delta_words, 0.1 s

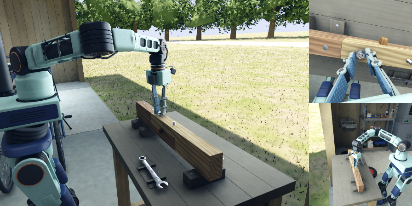R 10 335 1007, 1 100 0, 75 0 -66, 26. Base. Camera 492, -1 29 96, 100 4 0

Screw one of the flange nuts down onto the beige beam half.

R up 1 cw 19 B500500500
